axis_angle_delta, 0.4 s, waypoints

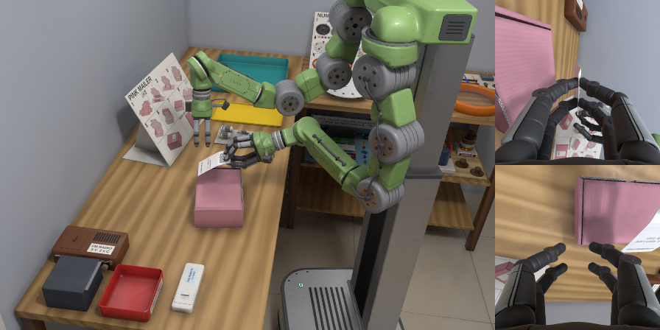R 538 -137 171, 0 14 -99, -4 99 14, 34, tips 18 -25 146, 18 25 147, -18 25 146, -18 -25 146. L 451 -5 190, 93 1 -37, 37 0 93, 0, tips 19 7 146, 18 -3 146, -18 -3 146, -18 7 146. Base. Camera 469 1316 1070, -5 -82 -57, -100 4 3

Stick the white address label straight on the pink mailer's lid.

right position: 0.1 0.3 0.0; rotation: -0.99 0.12 0.00 0.2; gripper: 3.4; thumb: 0.0 0.0 0.0; index: 0.0 0.0 -0.1; middle: 0.0 0.0 0.0; ring: 0.0 0.0 0.0
left position: 0.1 0.3 0.0; rotation: -0.93 0.18 -0.33 0.2; thumb: 0.0 -1.6 -0.8; index: 0.0 2.2 -1.3; middle: 0.0 2.2 -1.3; ring: 0.0 -2.2 -1.3
base: 0.0 0.1 0.0
